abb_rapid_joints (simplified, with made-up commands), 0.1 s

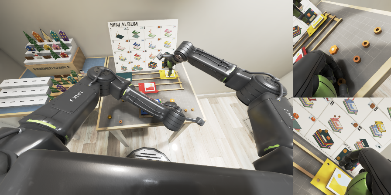R joints 73 25 -78 78 49 -63 44, 625 -83 74, 1 -1 -100, 97 22 0, 68, tips 15 5 125, 24 88 126, 6 89 125, -10 40 66, -21 39 59. L joints 73 -1 -108 108 33 -93 112, 346 -101 -4, 0 0 -100, -100 8 0, 4, tips 18 -32 106, 18 -59 107, 7 -43 74, -10 -40 66, -21 -39 59. Torso joints 391. Base. Head 5 57. Camera 94 5 547, 55 5 -84, 9 -100 0
T_ROB_R: MoveAbsJ [73.4,25.0,-78.1,78.0,48.9,-63.0,44.1], v10, fine, tool0;
T_ROB_R: g_MoveTo 68.0;
T_ROB_R: Set_thumb [14.8,5.3,124.6];
T_ROB_R: Set_index [23.5,88.1,125.6];
T_ROB_R: Set_middle [6.3,88.6,125.3];
T_ROB_R: Set_ring [-9.7,39.7,66.2];
T_ROB_R: Set_little [-21.4,38.7,59.2];
T_ROB_L: MoveAbsJ [73.2,-1.3,-107.7,108.3,33.5,-92.9,112.0], v10, fine, tool0;
T_ROB_L: g_MoveTo 4.4;
T_ROB_L: Set_thumb [17.8,-32.0,106.0];
T_ROB_L: Set_index [18.2,-59.5,107.3];
T_ROB_L: Set_middle [6.5,-43.3,73.5];
T_ROB_L: Set_ring [-10.2,-40.3,65.5];
T_ROB_L: Set_little [-21.2,-39.4,59.2];
Set_torso [391.3];
Set_base [0.0,0.0,0.0];
Set_head [4.9,56.6];

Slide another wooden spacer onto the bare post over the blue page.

T_ROB_R: MoveAbsJ [72.2,22.8,-78.2,72.9,45.9,-61.4,46.8], v300, fine, tool0;
T_ROB_R: g_MoveTo 68.2;
T_ROB_R: Set_thumb [15.0,4.9,124.6];
T_ROB_R: Set_index [23.6,87.9,125.6];
T_ROB_R: Set_middle [6.3,89.0,125.3];
T_ROB_R: Set_ring [-9.8,39.6,66.2];
T_ROB_R: Set_little [-20.9,38.8,58.6];
T_ROB_L: MoveAbsJ [74.2,-0.7,-106.3,109.6,34.7,-94.0,111.5], v60, fine, tool0;
T_ROB_L: g_MoveTo 0.0;
T_ROB_L: Set_thumb [17.8,-36.0,103.9];
T_ROB_L: Set_index [18.7,-55.6,105.1];
T_ROB_L: Set_middle [6.5,-43.2,71.1];
T_ROB_L: Set_ring [-10.2,-40.3,63.1];
T_ROB_L: Set_little [-20.6,-39.3,56.8];
Set_base [0.0,-0.1,0.0];
